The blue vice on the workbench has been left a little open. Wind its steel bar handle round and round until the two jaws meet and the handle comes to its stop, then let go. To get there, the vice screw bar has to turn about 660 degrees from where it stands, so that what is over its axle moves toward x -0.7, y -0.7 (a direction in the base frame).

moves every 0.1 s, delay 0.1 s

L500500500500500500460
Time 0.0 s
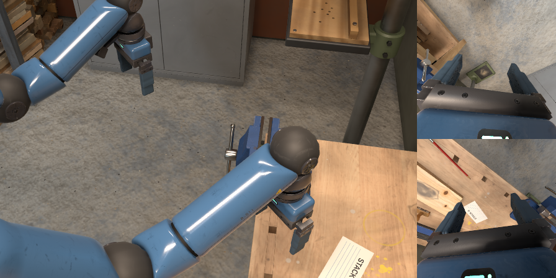C549 R532702370500600500442500582094e466667330 L455702475500600500442500582094e398668424

L501500498500500499460
L502500495500501497460
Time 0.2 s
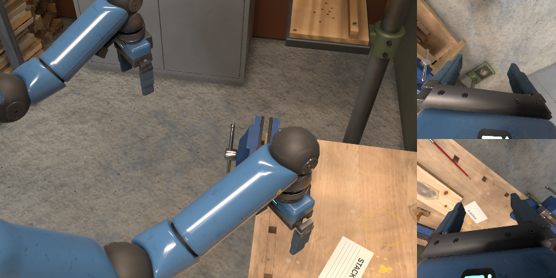C549 R532702370500600500443500582094e466667330 L456702475500600500443500582094e398668424

L503500492501501493500
L505500489501502490500
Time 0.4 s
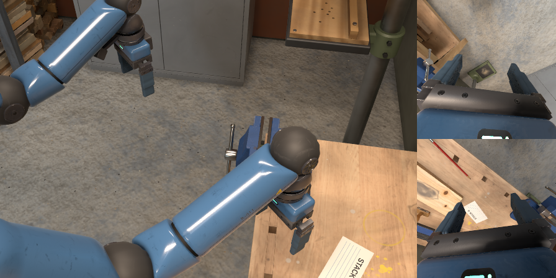C549 R532702370500600500442500582094e466667330 L456702473503600500443502582090e397668424

R499499499 L507501485501503488460
L508501482502503486460
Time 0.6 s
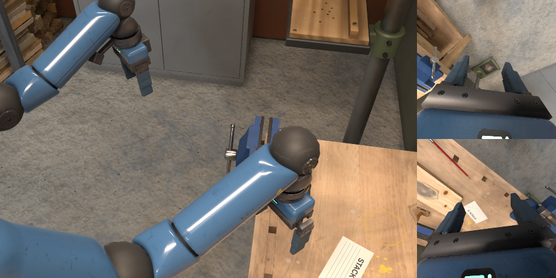C549 R532702370500600500442500582094e466667330 L457702471512599501445506583061e395671421

L509500479502503483460
L510500477502503482461
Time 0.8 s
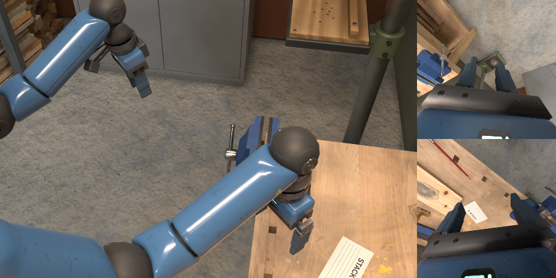C549 R532702370500600500442500582094e466667330 L459702466523597502448511585032e391673418

L511500477502504482500
L511500477502504481500
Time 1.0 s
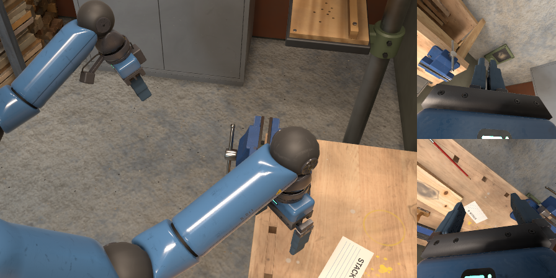C549 R532702370500600500442500582094e466667330 L462702461537593503452516586003e385677413

L510500477501504481500
L509499477501504481500
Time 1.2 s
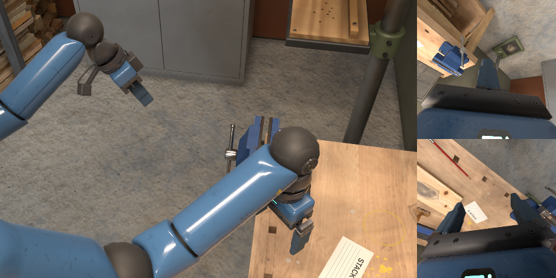C549 R532702370500600500442500582094e466667330 L464703456550587502457522588000e379679407

L510499477502504481500
L510499477502503482500
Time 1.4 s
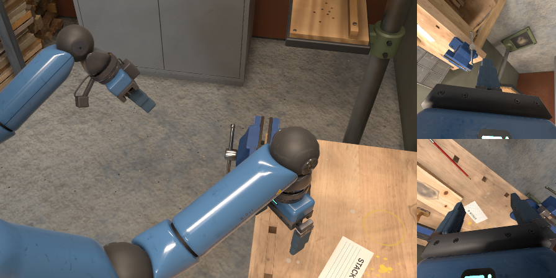C549 R532702370500600500442500582094e466667330 L466702451562579501464527589000e373681402

L509498477502503482500
L509498477502504481500
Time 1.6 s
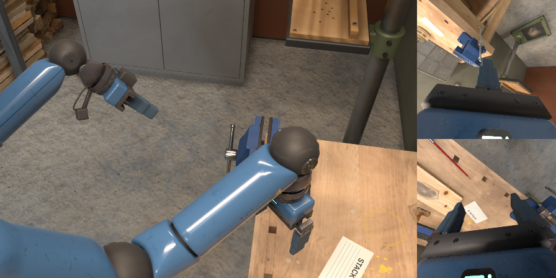C549 R532702370500600500442500582094e466667330 L468702446572569501470530590000e368682397

L509498476502504481500
L509498476502504481500
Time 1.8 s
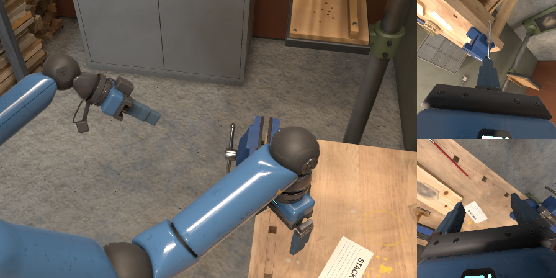C549 R532702370500600500442500582094e466667330 L470702440581558499477533592000e362682393

L508498477502504481500
L508498477502504482500
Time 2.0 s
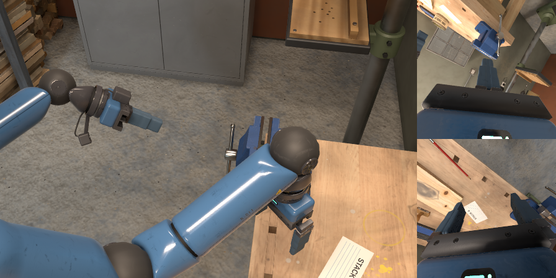C549 R532702370500600500442500582094e466667330 L472701435589546498485534593000e358682389

L507498478502504483500
L506498480501503484500
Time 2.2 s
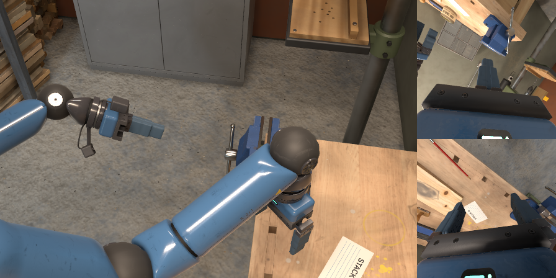C549 R531702370500600500442500582094e466667330 L474701430594534495492534594000e354682387

L505498484501502487500
L503498488501502490500
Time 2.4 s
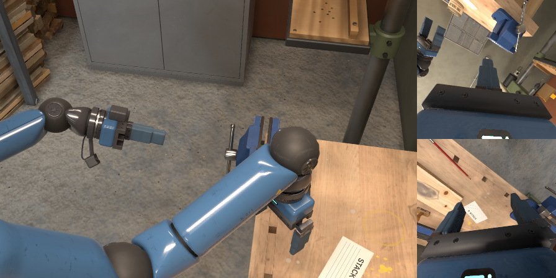C549 R532702370500600500442500582094e466667330 L475701426597523494498534594000e352682386

L502498492501502493500
L502499495500501496500
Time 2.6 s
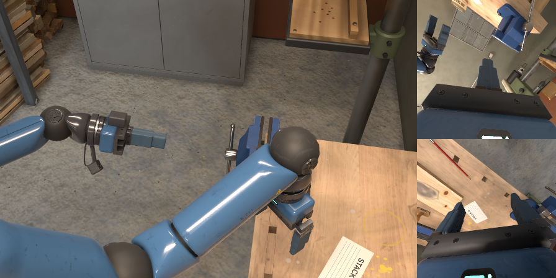C549 R532702370500600500442500582094e466667330 L476700423598516493501534594000e351681385

L501499497500500498500
hold
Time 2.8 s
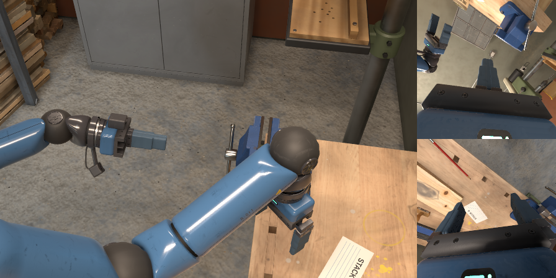C549 R532702370500600500442500582094e466667330 L476700423599514492502534594000e351681386

hold
hold
R500502500 L500502500
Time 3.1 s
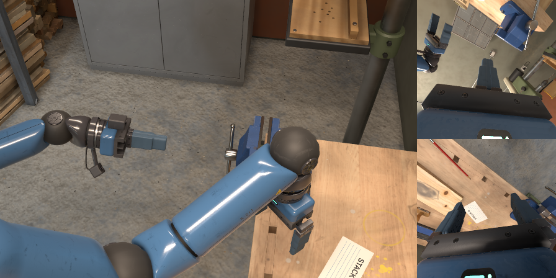C549 R532702370500600500442500582094e466667330 L476700422599514492503533594000e350681385

R500508500e500508500 L500508500e501508500
R500516500e500517500 L500516500e500517500
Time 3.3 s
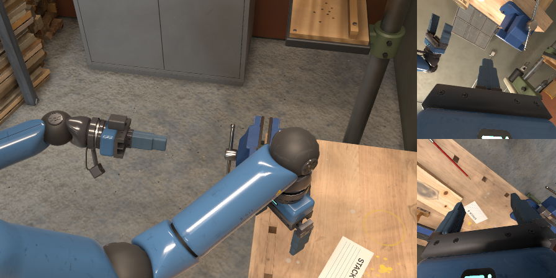C549 R532703370500600500442500582094e466667330 L476701422599514492503533594000e350681386

R500522500e500522500 L500522500e500521500
R500526500e499522499 L500526500e501521500
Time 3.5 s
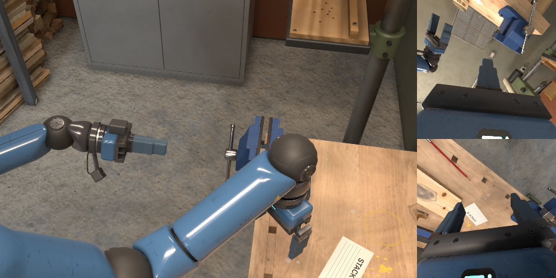C549 R531707370500600500442500582094e466670330 L476705422599514492503533594000e351685386

R500523500e499521500 L500524500e501521500
R500520500e500520500 L500520500e500520500
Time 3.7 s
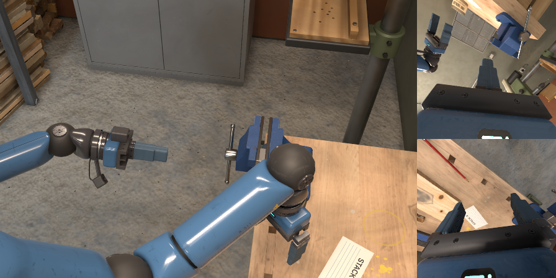C549 R532713370500600500442500582094e466675330 L476711422599514492503533594000e351690386

R500518500e500519500 L500518500e500520500
R499519500e500520500 L499519500e500520500
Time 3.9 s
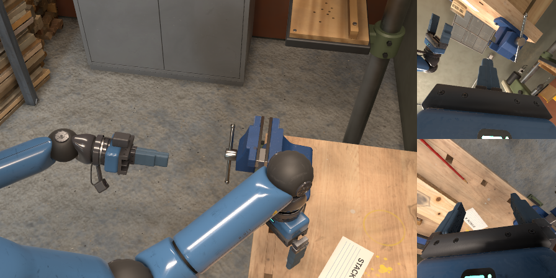C549 R532718370500600500442500582094e466680330 L476716422599514492503533594000e351694386

R500519500e500520500 L500519500e500520500
R500518500e500520500 L500518500e500520500
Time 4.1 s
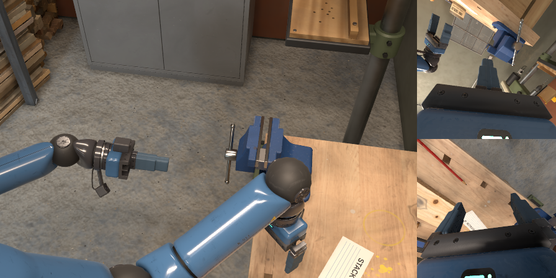C549 R532722370500600500442500582094e466684330 L476720422599514492503533594000e351699386

R500513500e501519501 L500514500e500520500
R500506500e501512501 L500507500e499513500
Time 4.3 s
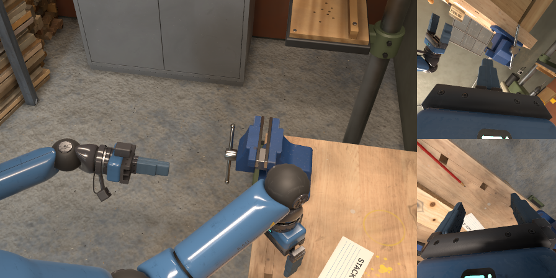C549 R532726370500600500442500582094e466689330 L476724422599514492503533594000e351703386

hold
L499499499
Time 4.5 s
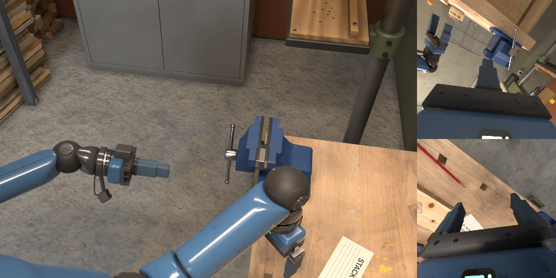C549 R532727370500600500442500582094e466692330 L476725423599514493502533594000e350707386

hold
hold
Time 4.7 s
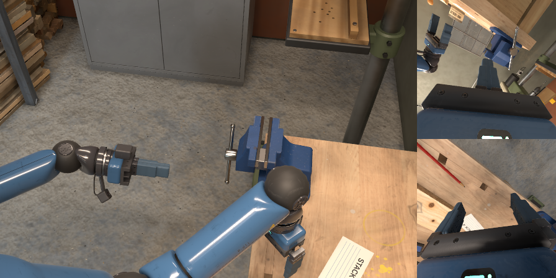C549 R532727370500600500442500582094e467692330 L476725422599514492503533594000e350707385

L506503502500501500500
L513507504
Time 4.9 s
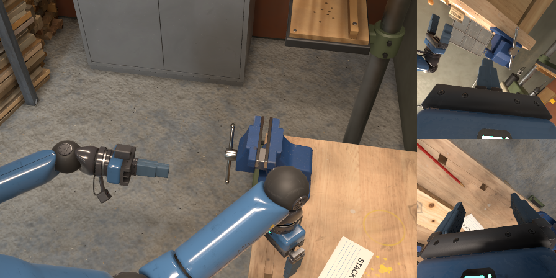C549 R532727370500600500442500582094e466692330 L476725422599514492503533594000e350706385

L520510507500501499500
L526513509
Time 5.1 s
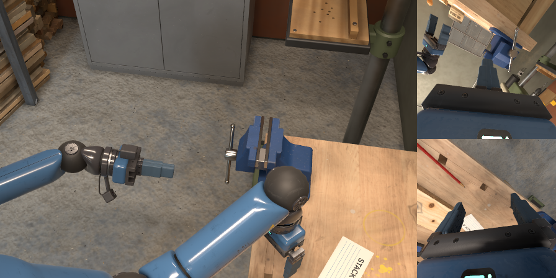C549 R532727370500600500442500582094e466692330 L480727423599513491504533594000e353707387

L533516512500501499500
L538519513500502498500
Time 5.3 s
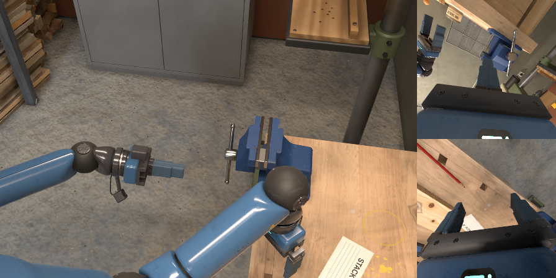C549 R532727370500600500442500582094e466692330 L486730426599512491505533594000e359707391

L539520512499502498500
L538519509499501499500
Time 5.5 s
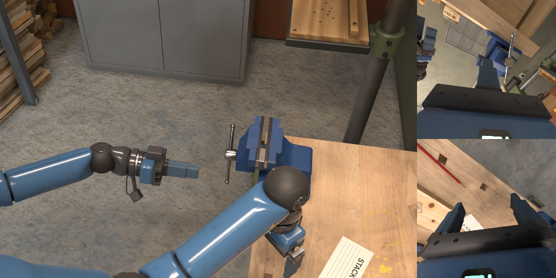C549 R532727370500600500442500582094e466692330 L495734429599510489507534594000e368707396

L532517505500501500500
L527515502
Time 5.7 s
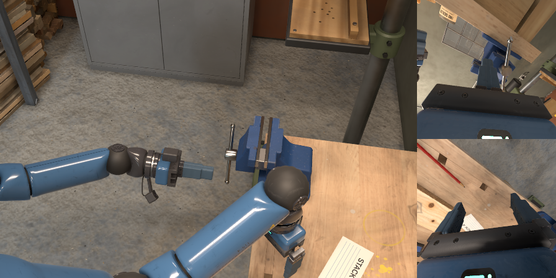C549 R532727370500600500442500582094e466692330 L504738430599509488508534594000e377705401

L522516502
L518517504
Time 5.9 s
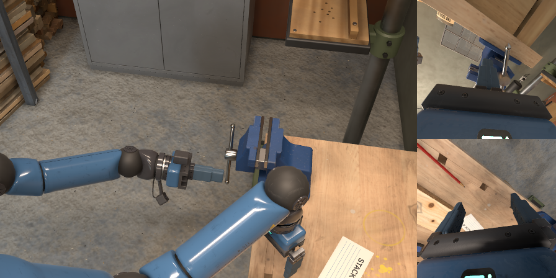C549 R532727370500600500442500582094e466692330 L509742431599509488509534594000e385703404

L512518509500499503500
L506518514501497505500
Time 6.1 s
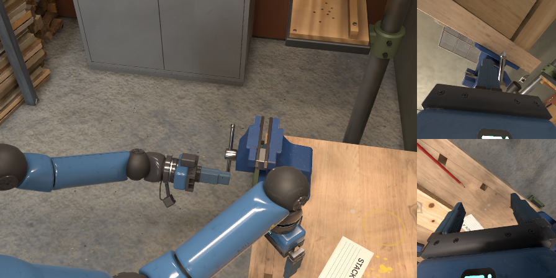C549 R532727370500600500442500582094e466692330 L513745432599510488508534594000e391701407

L504518522501496507500
L504517529501495508500
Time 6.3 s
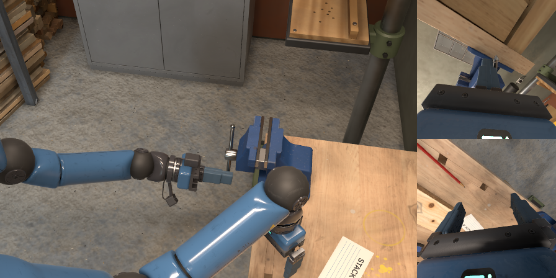C549 R532727370500600500442500582094e466692330 L514749435599514490505533594000e395699409

L506510538501494508500
L507503544501494507500
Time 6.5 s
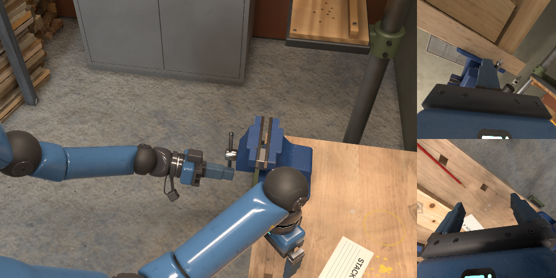C549 R531726369500600500443500582094e466692330 L516751441598519494500532595000e399696413

R501501502 L507489544501495503500
L506475537500498499500
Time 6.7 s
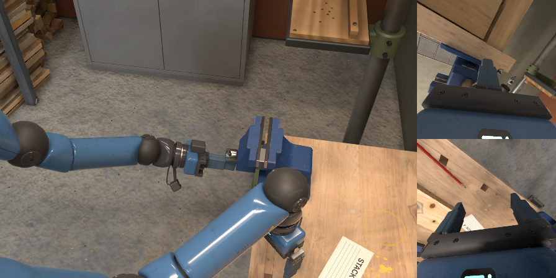C549 R531727369500600500442500582094e466692330 L517751450597523498495531595000e403693417

L505462526499502494500
L503454514498504491500
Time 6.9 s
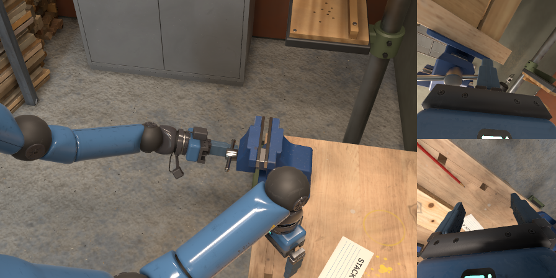C549 R532727370500600500442500582094e466692330 L518745457598521497496532595000e404692420

L501451500498505490500
R499500500 L498454487499505491500
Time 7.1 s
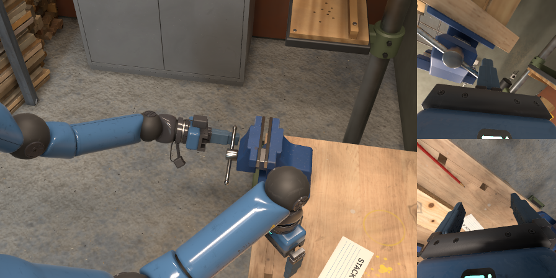C549 R532727370500600500442500582094e466692330 L519736459599514494501533594000e402692421

L496464473499504495500
L495475463
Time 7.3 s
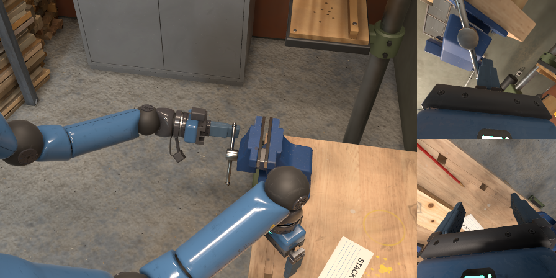C549 R532727370500600500442500582094e466692330 L518727455599509490506534594000e399695419

L494489458
L493499455
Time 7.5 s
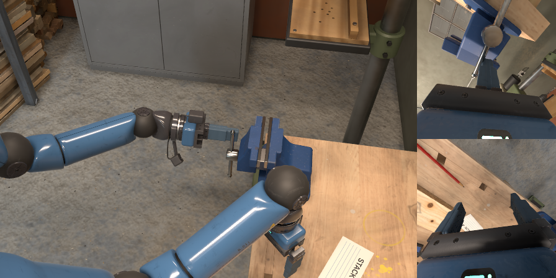C549 R532727371500600500442500582094e466692330 L517724447599509490506534594000e394699413

R499498498 L493513457500502499500
R499499497 L495527462500503500500
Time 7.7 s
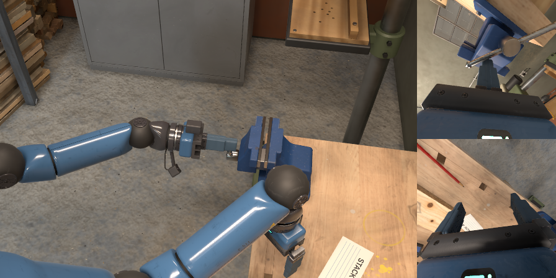C549 R532727371500600500442500582094e466692330 L516724439599508490507534594000e389701408

L497538473
R500500501 L498545487500501502500
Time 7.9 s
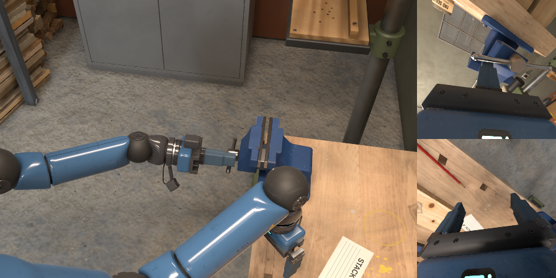C549 R531727370500600500443500582094e466692330 L515730432599508488508534594000e388702405

L500548502500499504500
L501546515500498506500
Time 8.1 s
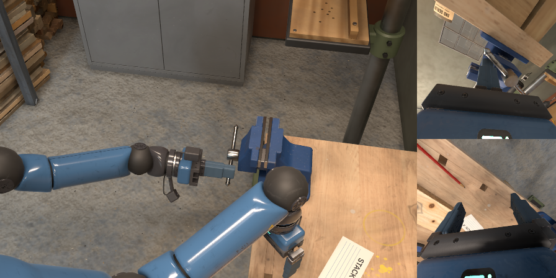C549 R531727370500600500443500582094e466692330 L515739430599509488508533594000e390701406

R501500500 L504538529501495509500
L505527538502493512500
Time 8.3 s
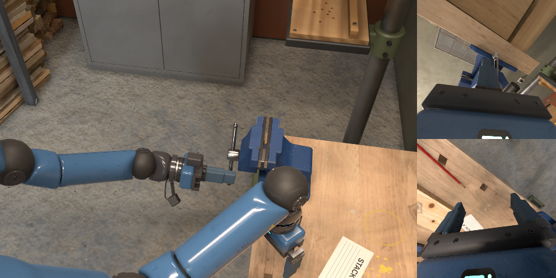C549 R531727370500600500443500582094e466692330 L516748434599513491505533594000e396699409

R500500500 L506512543501493510500
L507499546500494506500
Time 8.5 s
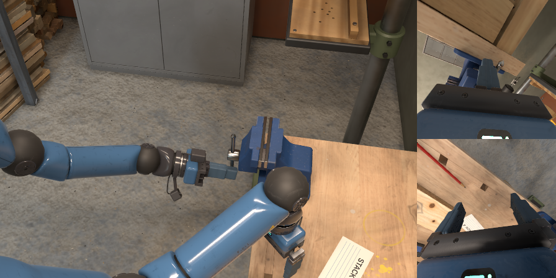C549 R531727370500600500442500582094e466692330 L517752442598521496498532595000e401696413

L506484543500496502500
L505471536500499497500
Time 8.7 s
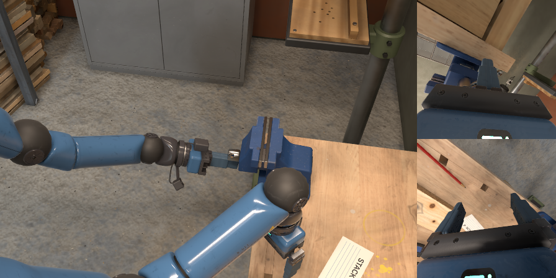C549 R531727369500600500442500582094e466692330 L519750451597524499493531595000e405692417

L505460523499503493500
L503453509499505490500
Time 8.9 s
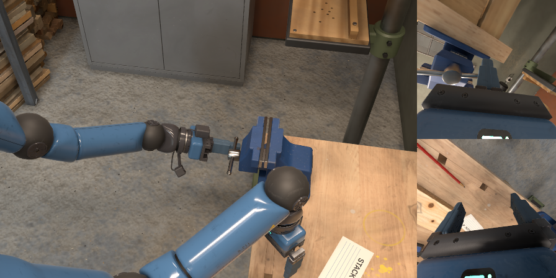C549 R532727370500600500442500582094e466692330 L520744457598521498495532595000e405691420

R499499499 L501451495499505490500
L498456481498505492500
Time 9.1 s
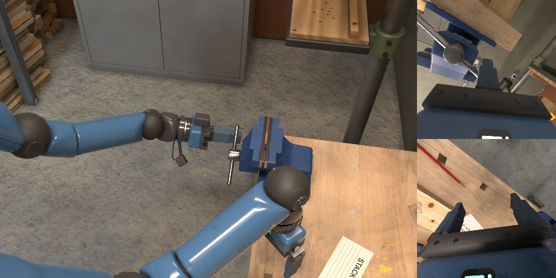C549 R532727370500600500442500582094e466692330 L520734458599514494501533594000e403692421

L496466469499504495500
L494479462
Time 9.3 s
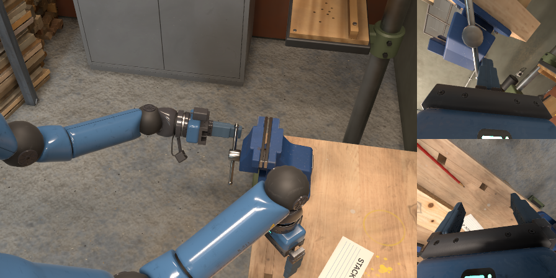C549 R532727370500600500442500582094e466692330 L520726453599509490506534594000e399695418

L494493458500501499500
R499499499 L494503457
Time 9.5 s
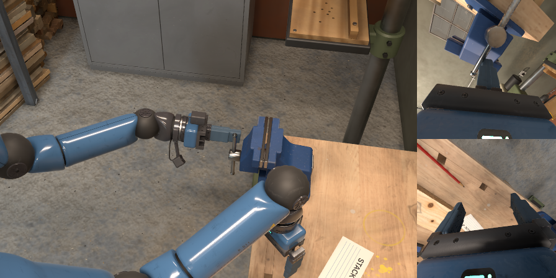C549 R532727371500600500442500582094e466692330 L518723446599509490507534594000e394699413

L494511463
L495517471500502500500
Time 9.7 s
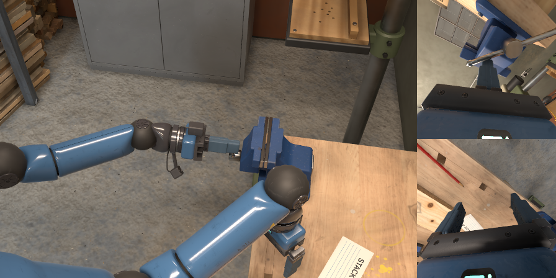C549 R532727371500600500442500582094e466692330 L517724437599508489507534594000e391701408

L497516483
L499513491499501501500
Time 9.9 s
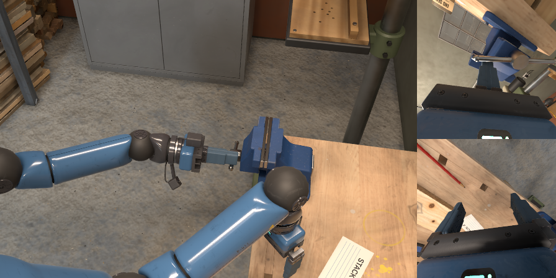C549 R531727370500600500443500582094e466692330 L516727432599508488509533594000e389702406

R500500501 L499508497
hold
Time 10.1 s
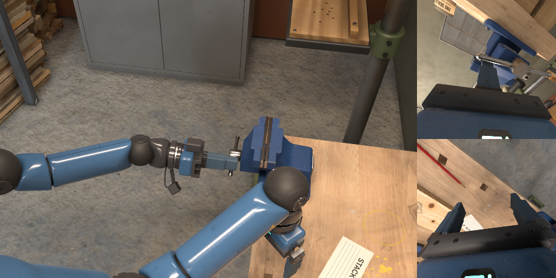C549 R532727370500600500442500582094e466692330 L516730431599508488509534594000e389702405

hold
hold
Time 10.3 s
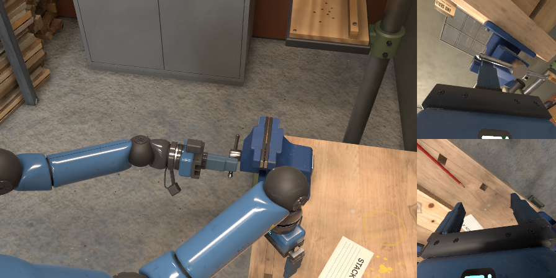C549 R532727370500600500442500582094e466692330 L516730430599508488509534594000e389702405

hold
L499502499
L499505498
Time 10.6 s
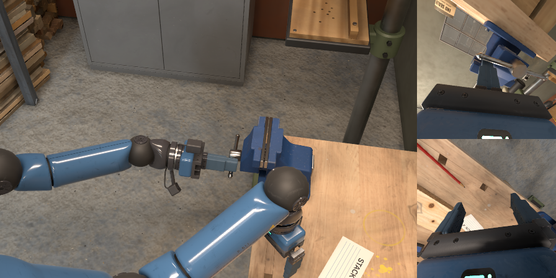C549 R532727370500600500442500582094e466692330 L516730430599508488509534594000e389702405

L499506498
L499506497
